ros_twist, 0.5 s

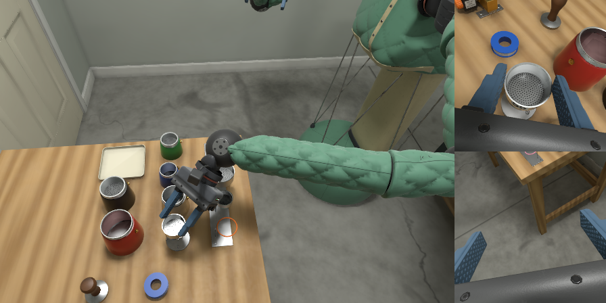R 592 -4 278, 37 69 -61, 89 -45 3, 110. L 953 634 98, 65 50 -57, 61 -79 0, 54. Camera 903 950 757, -13 -60 -79, -98 18 3

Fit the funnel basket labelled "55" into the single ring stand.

right_twist: {linear: {x: 0.000, y: 0.000, z: 0.000}, angular: {x: 0.00, y: 0.00, z: 0.00}}
right_gripper: {position: 0.110}
left_twist: {linear: {x: -0.001, y: 0.000, z: -0.016}, angular: {x: 0.00, y: 0.01, z: 0.00}}
left_gripper: {position: 0.050}
